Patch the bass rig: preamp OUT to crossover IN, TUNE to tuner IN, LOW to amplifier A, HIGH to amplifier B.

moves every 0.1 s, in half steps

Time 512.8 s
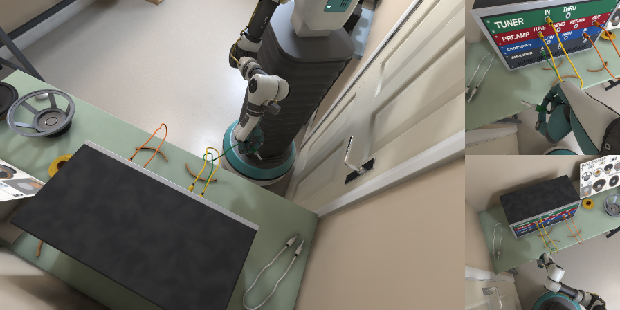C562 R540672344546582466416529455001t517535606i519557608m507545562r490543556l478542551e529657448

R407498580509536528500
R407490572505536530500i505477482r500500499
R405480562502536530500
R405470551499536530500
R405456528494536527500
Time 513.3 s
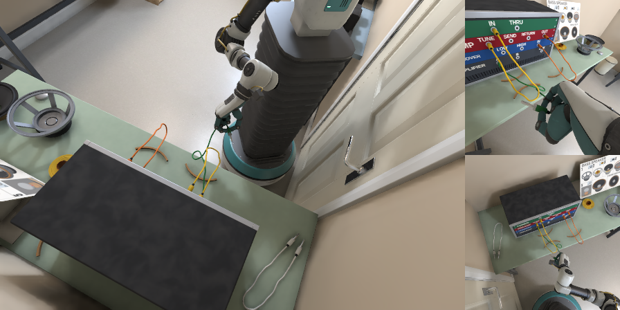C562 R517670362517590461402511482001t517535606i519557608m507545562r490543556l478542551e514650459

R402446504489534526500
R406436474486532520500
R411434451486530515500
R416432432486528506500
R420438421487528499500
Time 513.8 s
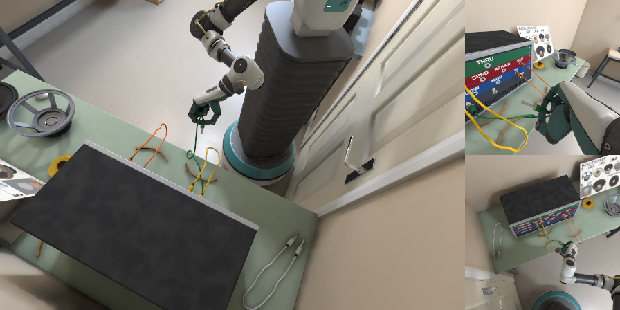C562 R492656357490587451401495510001t517535606i519557608m507545562r490543556l478542551e491632450

R421448417490528488500
R421462420492528479500
R430482428495526470500
R443504438498522465500
R465526447497518459500
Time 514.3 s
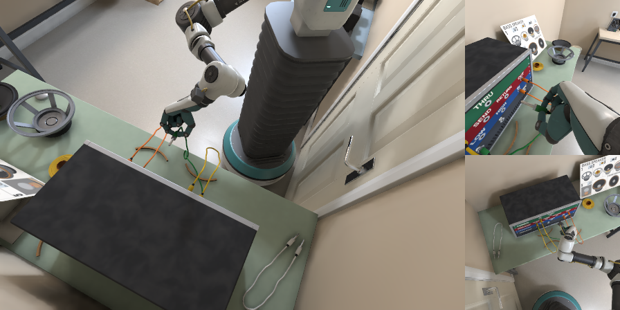C562 R475649340493585448405510530001t517535606i519557608m507545562r490543556l478542551e483619434

R479540452499512458500
R496550455497508456500
R507556457495506456500
R520558456493504455500
R530558457493502455500
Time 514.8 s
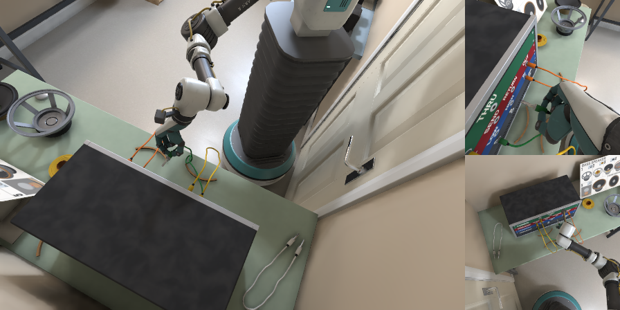C562 R473661328521581445419546537001t517535606i519557608m507545562r490543556l478542551e489623426

R541558454492500456500
R550558453490498458500
R557552455490498461500
R558544459491498463500
R553532465491498472500
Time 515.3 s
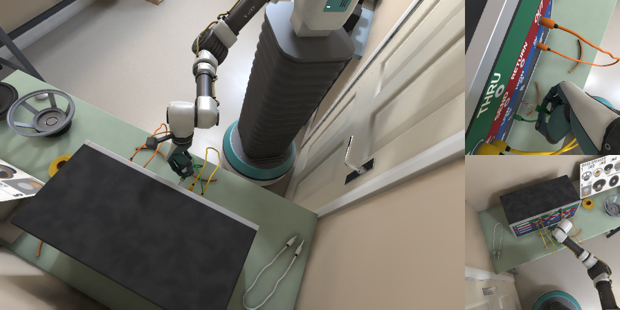C562 R485674317547565440439573532001t518535606i519557608m507545562r490543556l478542551e498630417

R544524471491498478500
R533516479494500483500
R524510487495500487500
R513502495
hold
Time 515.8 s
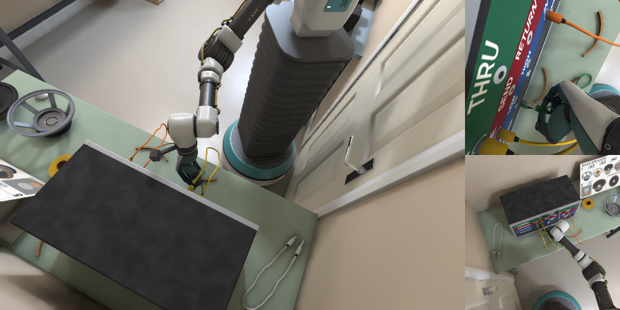C562 R493679311555555438450582528001t517535606i519557608m507545562r490543556l478542551e503631414

hold
hold
R500496497
R500498492
R498498487
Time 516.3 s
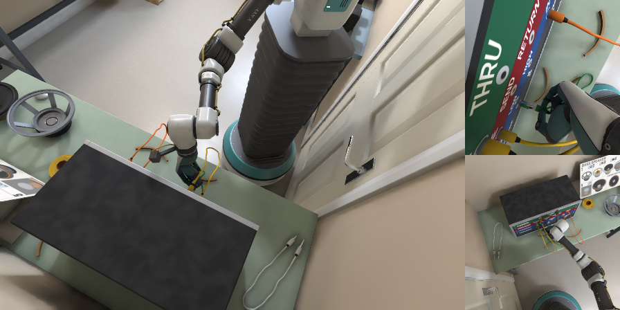C562 R493679310555555438450582528001t517535606i519557608m507545562r490543556l478542551e504631413

R498496487
R495494487
R497494489
R495494490497504503500
R497496494493506504500
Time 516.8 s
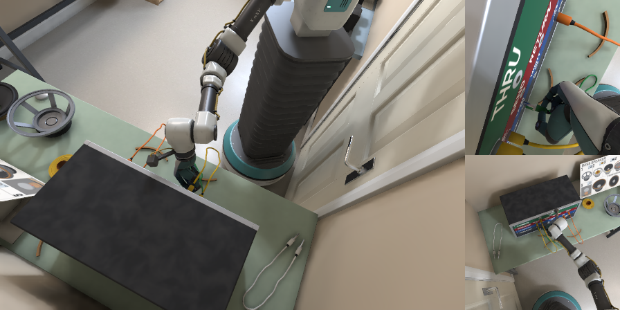C562 R491679307554555436449582528001t517535606i519557608m507545562r490543556l478542551e506631408

R499496499
hold
hold
hold
R497494497
R496494493
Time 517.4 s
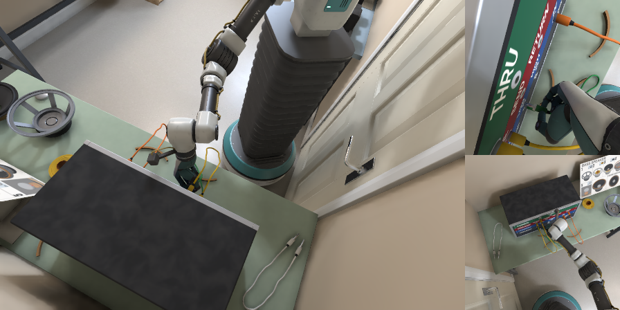C562 R491679307553555435449582527001t517535606i519557608m507545562r490543556l478542551e506631409

R494494489
R494494486
R491494483
R492494482
Rt505523485
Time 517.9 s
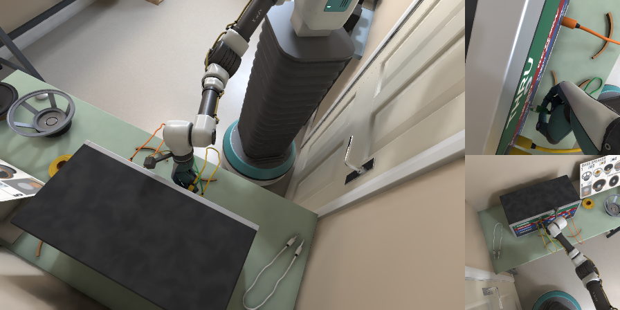C562 R489678304553555435449582527001t516536606i519557608m507545562r490543556l478542551e508629405

R497496489
hold
hold
hold
R499496499t503512494i502487492
R503496506t500501500i500499500
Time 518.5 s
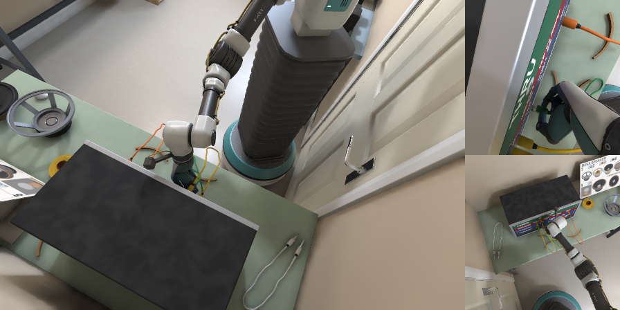C562 R489678304553555435449582527001t516535606i519557608m507545562r490543556l478542551e509629404

R504496507t499498500i499502500
R507496510t499496499i497504499
R512496517t500494499i499508499m500499503r500499502l500499501
R515496522t500494500i498507499m500499506r500497503l501498505
R513494521t501497501i499504500m500500507r500498506l500499503
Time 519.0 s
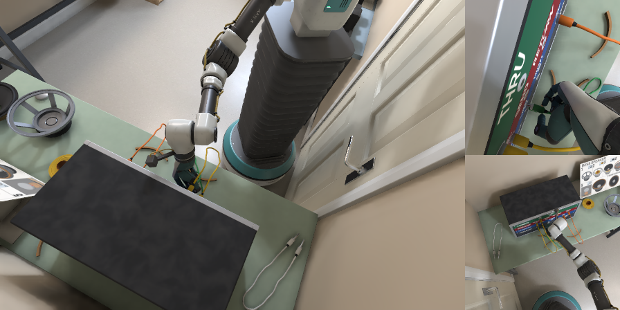C562 R490679306552555435449582527011t516528606i518565608m507544565r490541558l478541553e506631409

R512496517t501500501i499500500m500500506r500499504l501498504
R507496510t501502500m499500505r500500503l501498503
Rm499499504r500500502
Rm500499503r500500502l500500502
Rt501504500i501495500r500500504l500501503
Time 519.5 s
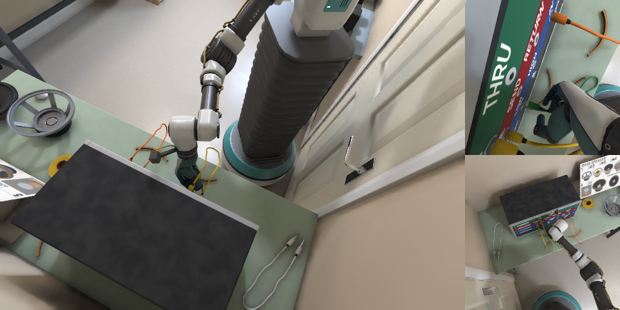C562 R492678308552555435449582527010t517529606i517565608m506543573r490540563l479538558e505632411

Rt500504500
Rt500504500i500495500
Ri500495500
Rt500502500
Rt500502500
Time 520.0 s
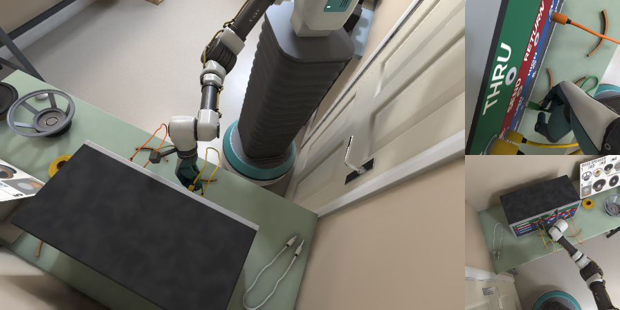C562 R492678308552554435449582527001t517534606i518557608m507543574r490540566l479539560e505632411

Rt500503500
Rt500499499i500498499
Rt501504497i501494497m500500499r500500498l500500498
Rt501508495i502490494m500500497r500500497l500500497
Rt501510495i502489494l501500497
R500496500t500505498i501494497m500500497r500500497l501500497
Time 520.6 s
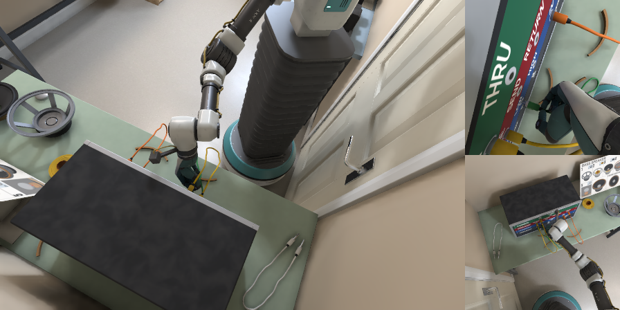C562 R492679308553554435449582527000t518538604i519554606m507543572r490540564l479539558e505632411

R499496499t501503499i501495498m500500497r500500497
R497496492i500496499m500500497l500500498
R495496487t501502500m500500497r500500497l500500498
R492494482i501497499m500500497l500500498
R492494479t501501500i500497499r499501498l500501498
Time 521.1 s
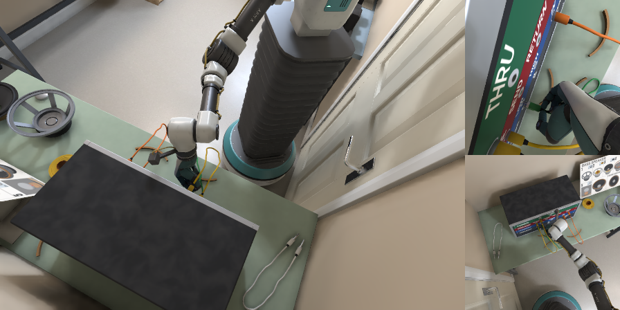C562 R491679307553555435449582527000t517537605i519554608m507543567r491540560l479540554e507631409

R489494476t501501500i500498499m500501499l500501499
R489496476t501500500m500501501r499501501l500501501
R491494478m500500503r500501502l500500502
R491492475i500499500m500500504r500500503l500499503
Rt501501501r500500503
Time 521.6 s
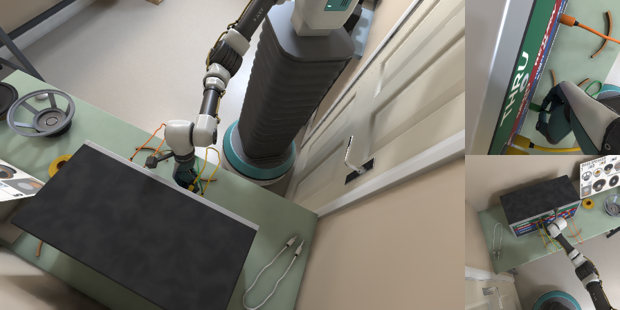C562 R490679305553555435449582528000t517536605i519554607m507544568r490541561l478540555e509629404

hold
R494492486t501502500i500497500l501500500
R498492496t501503499m500500499r500501499l501500499
R500492500m500500498r500501498l501501498
R503492503r500500498
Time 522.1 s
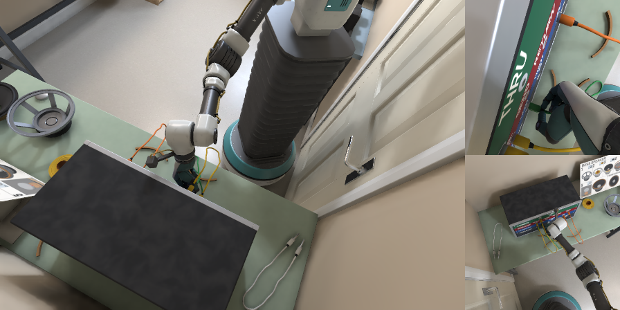C562 R490679305552555435449582527000t517535606i519554607m507544569r490541562l479540555e508630406

Rt501500499i500501500m499500500r500499500l501500500
Rt500495500i499508501m499500502r500499503l500500502
Rt500492500i498512500m499501504r500498503
Rt500492501i499512500r500499503l500500502
Ri499506500m500500502r500500502l500500502
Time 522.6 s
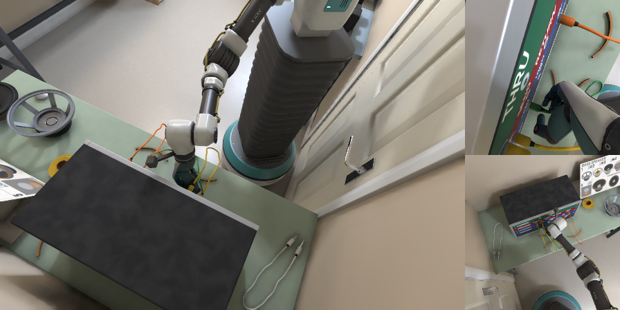C562 R490678305552554434449582527009t517530606i518563608m506544571r490540564l479540557e507631407

Rt500498500m500500502
Rr500501501
Rm500500502r500500501l500499501
Rm500499501r500500501
Rm500499501
Rl500500501
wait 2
R499492510
R496488518
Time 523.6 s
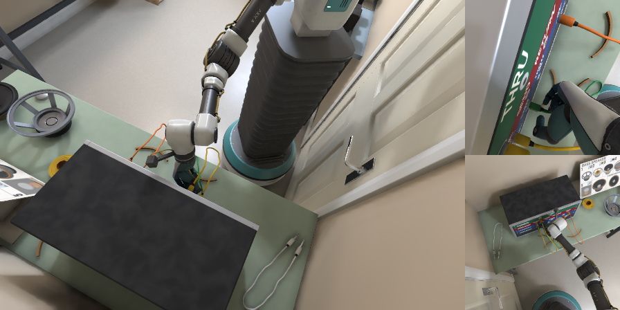C562 R490678305553554435449582527013t517527606i517567608m506543574r490540566l478539560e507631407

R494482530
R488478539499498501500
R474474536500490508500
R460468531502480516500
R457458522505472521500
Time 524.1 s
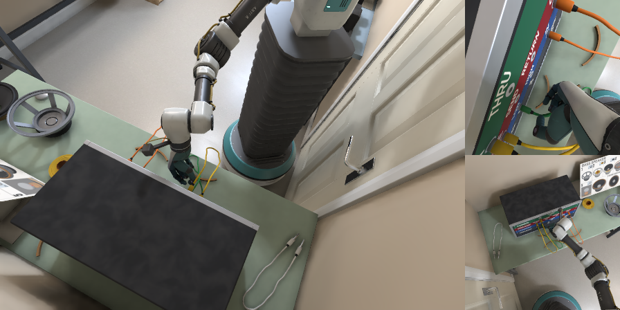C562 R487675312553556436445580525013t517527606i517567608m506543574r490540566l478539560e499629415

R461448518505466524500
R475440512504464525500
R490438507502462524500
R509436503501462523500
R521436498498462520500
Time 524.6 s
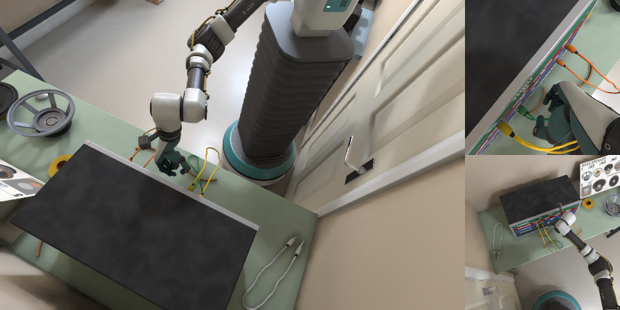C562 R480662315557569455425566507013t517527606i517567608m506543574r490540566l478539560e494623414

R535438492496462518500
R544440489493460519500
R556446487492460517500
R560452486492460517500
R567462484492460514500
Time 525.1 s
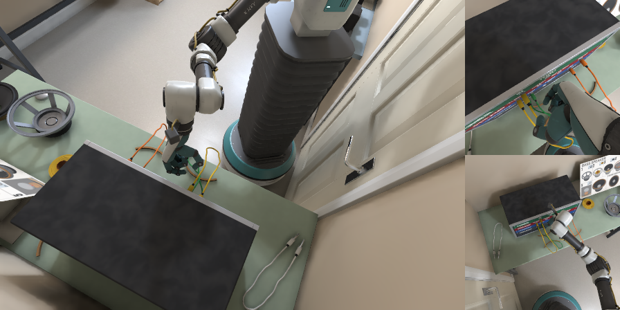C562 R490650313558576470418554479013t517527606i517567608m506543574r490540566l478539560e496623411

R570472484490460513500
R570484484490460510500
R570494484490460510500
R569508483492458509500
R572520483490458507500
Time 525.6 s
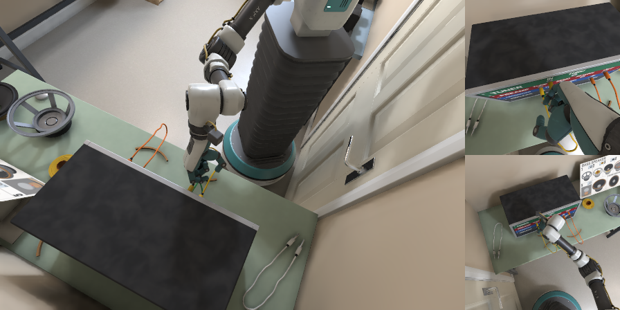C562 R506647309558580484426544449013t517527606i517567608m506543574r490540566l478539560e505628406

R572528483492458506500
R572534483492458506500
R572540483492458506500
R572544483489458506500
R570544484489458506500
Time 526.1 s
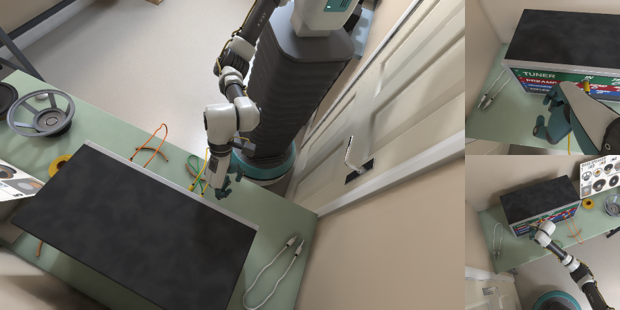C562 R522656305557582498446536424013t517527606i517567608m506543574r490540566l478539560e517633402

R569546485490458507500
R569546485490458507500
R570548487490458507500
R572548488487458507500
R572548491487460507500
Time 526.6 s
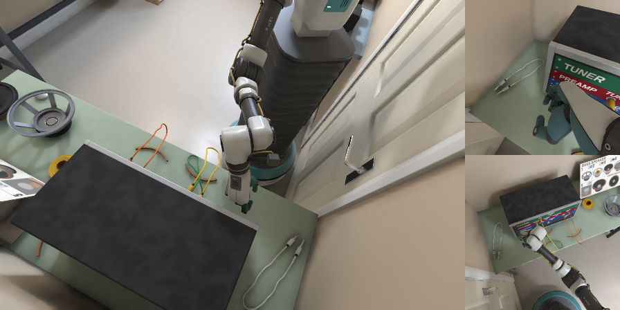C562 R538668301551586511473527407013t517527606i517567608m506543574r490540566l478539560e529636398

R573548495487460507500
R575546497487460507500
R576548501486460509500
R579546501485460510500
R581546505485460510500
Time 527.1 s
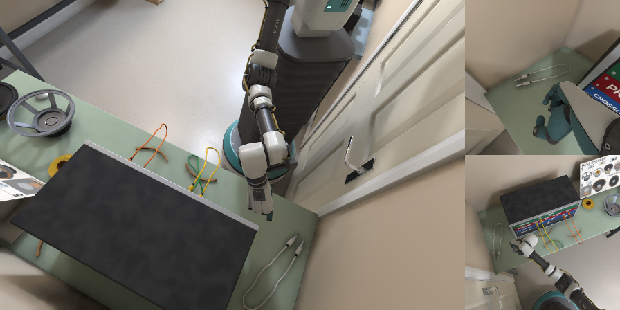C562 R555681300540590517504517401013t517527606i517567608m506543574r490540566l478539560e541638396

R584542508485460510500
R585542512485460510500
R585538515485460510500
R584536516485460510500
R584534519482462510500
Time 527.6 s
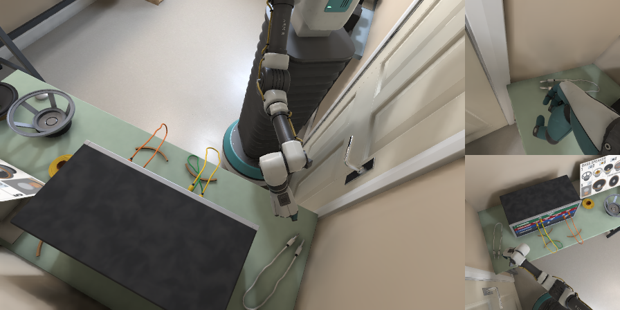C562 R574691302527595517535507406013t517527606i517567608m506543574r490540566l478539560e554639396

R574528518483466509500
R563522518487472507500
R546514513492480506500
R534508510493486504500
hold
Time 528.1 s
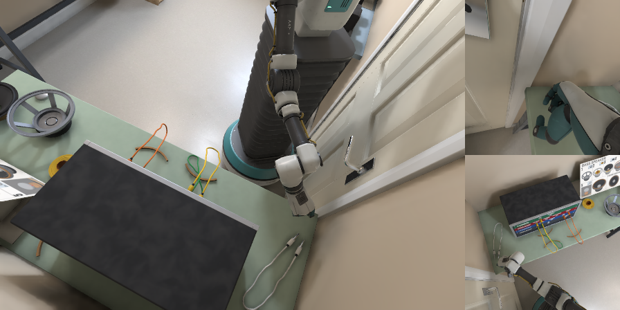C562 R587697305518598512553501415013t517527606i517567608m506543574r490540566l478539560e562639397

R507498504
hold
R500498503500500500500
hold
hold
B502499500
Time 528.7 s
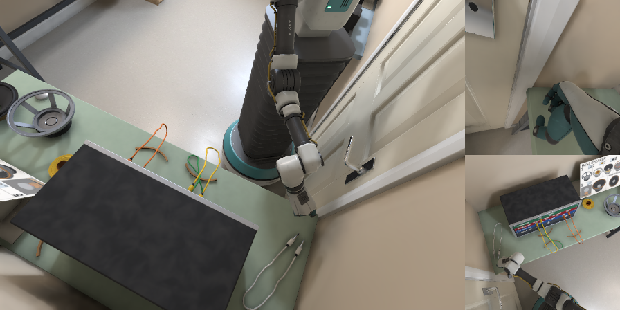C562 R588697305518598512554500416013t517527606i517567608m506543574r490540566l478539560e562639397

B510495498
R501496501 B521490497
B531484495
B538481495
B541479494
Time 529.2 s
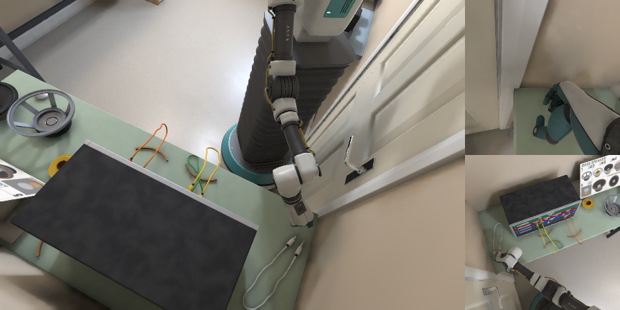C562 R583697293518598511553500415013t517527606i517567608m506543574r490540566l478539560e558639385

B541479494
B538481494
B531485495
B521489496
B511495498
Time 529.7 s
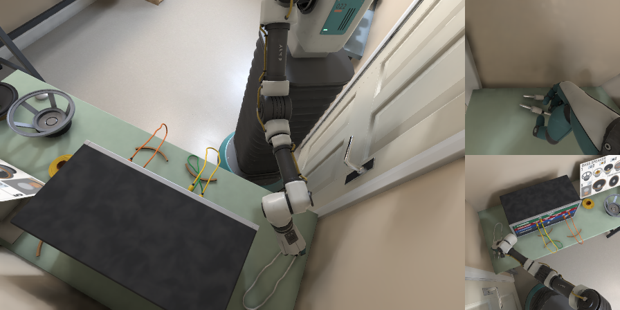C562 R574698275518598511552500414013t517527606i517567608m506543574r490540566l478539560e551640368

hold
hold
hold
hold
hold
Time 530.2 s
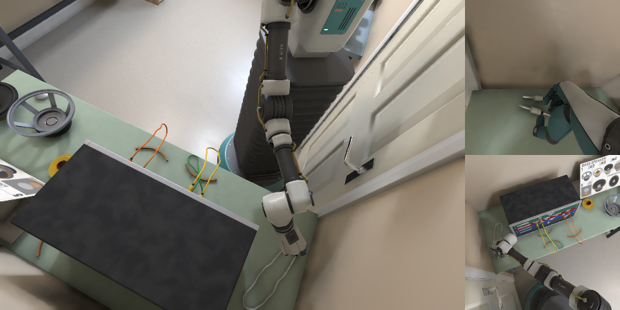C562 R574697274518598511552500414013t517527606i517567608m506543574r490540566l478539560e551639367

hold
hold
hold
hold
hold
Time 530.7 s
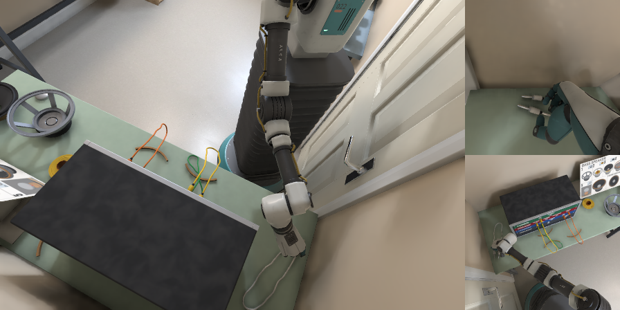C562 R574697274518598511552500414013t517527606i517567608m506543574r490540566l478539560e551639367

hold
R506506503
R510516504499500501500
R513528507
R509532505
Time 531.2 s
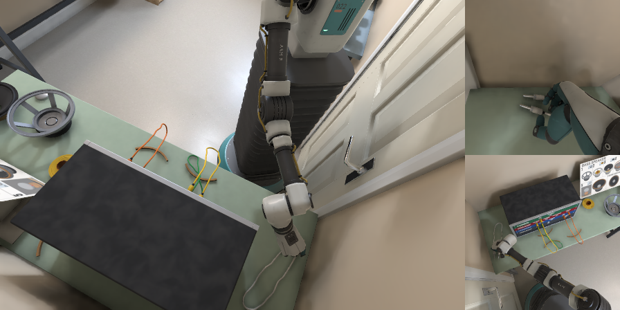C562 R575699274518598511552500414013t517527606i517567608m506543574r490540566l478539560e552639367

R506532506499502501500
R503528503
R503522503
R501516501
R504506498t500504499i500496499m500500499r500500499l501500499
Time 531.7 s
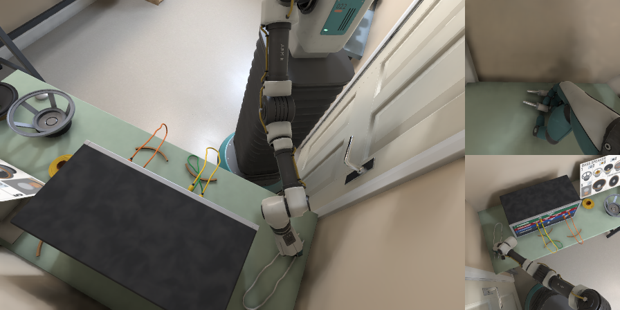C562 R576707274517598510551500414013t517527606i517567608m506543574r490540566l478539560e553638366

R506500497t500501500i500499500m500501500r499500500l501500500
R506496497t501505498i501496498m500500499r500500499l501500499
Rt501508498i501493497m500500497r500500497l500500497
Rt500501500i500498500m500500501r500501500l500499500
Rt500501500i500497500m500500499r500501499l500500499
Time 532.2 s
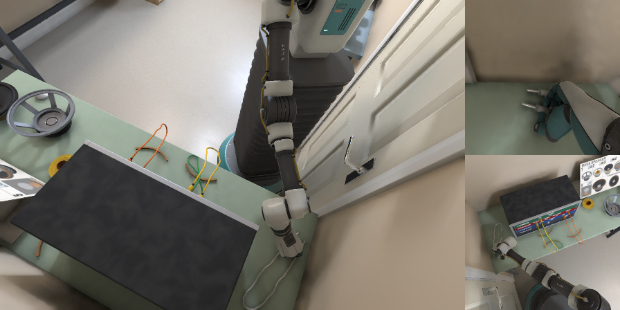C562 R576708273517598510551500414004t518534605i518561606m506543572r490540564l479539558e553637364

Rt500497501i500501501m500500502r500500502l500500502
Rt500503499i501495499m500500499r500500499l500500499
Rt501508497i502491497m500500497r500500497l500500498
Rt501510496i502490496r500500497l501500497
Rt501510496i501491496m500500497r500500497
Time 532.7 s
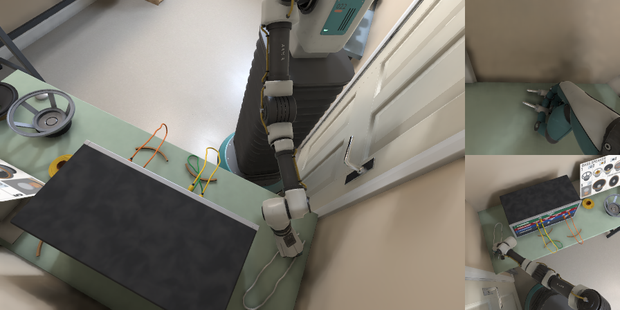C562 R576708273517598510551500414002t518534605i519558606m506543570r490540562l479539557e553637364

Rt500510496i501491496m500500497r500500497l501501498
R501490501i501490496m500500497l501501498
R501482501t500510496i502489495m500500497r500500497l500501498
R501472501m500500497r500501497l500500498
R501466501
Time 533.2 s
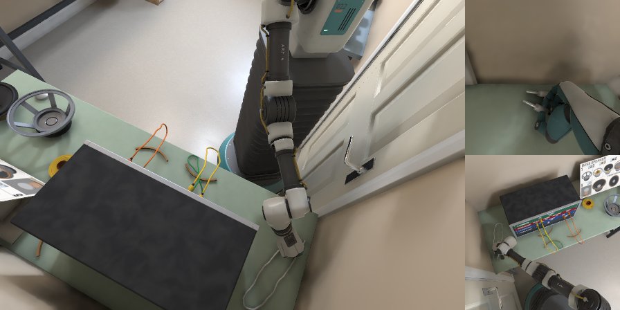C562 R576706273517598510551500414000t518535606i518558608m506543566r490541559l479540553e553637365

R500464503t500510495m500501498r500501498l500501498
R502466504
R502474504
Ri502489493m500501499r499501499l500501499
hold
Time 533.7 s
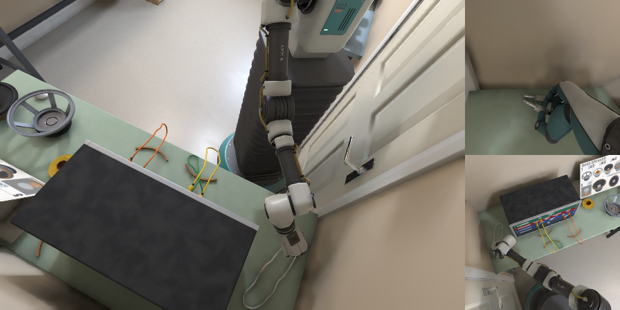C562 R576700274517598510551500414001t518535606i518558608m506544564r490542557l478541551e553639367

hold
R486492509492504500500t501516491i504484489r500501500
R471482516486508500500t502521486i505479484
R451464531479516499500t502522485i505479483
R444442538476520496500t502523485i505477483
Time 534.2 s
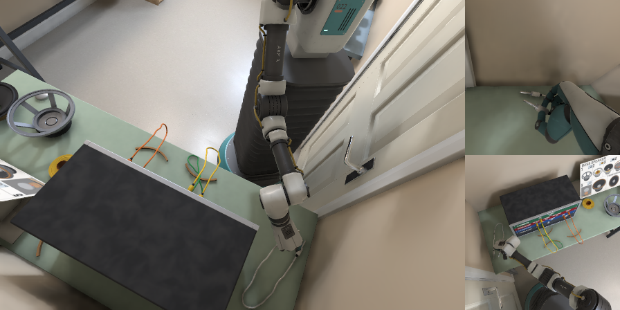C562 R570696276518598499545491411001t518536606i518558608m506545563r490543556l478542551e550645374

R440422545476526494500
R445404544483530489500
R450390541488532483500
R457384537494534480500
R463384536498534476500
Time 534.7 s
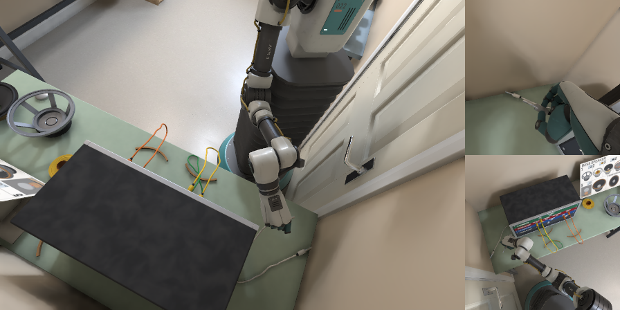C562 R559676284525595483523478405000t518536606i519558608m506545563r490543556l478542551e540655392

R466386536499536475500
R467394538504534473500
R470404538505534474500
R471414536508534474500
R470424538508536474500
